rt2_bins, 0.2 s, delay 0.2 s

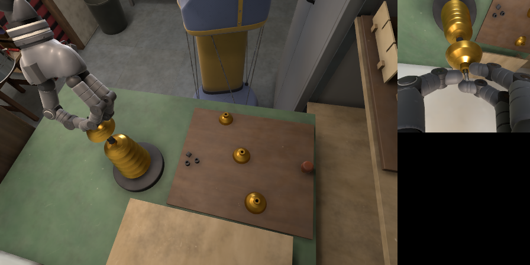R 795 -367 1242, 44 12 -89, 4 99 15, 0, tips 0 -13 159, 15 17 160, -15 2 156. Base. Camera 1039 -103 1624, -47 -7 -88, 5 99 -10

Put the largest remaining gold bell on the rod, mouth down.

0 128 128 109 128 128 128 255 128 128 128 128 127 129 128 127 128 128 128 128
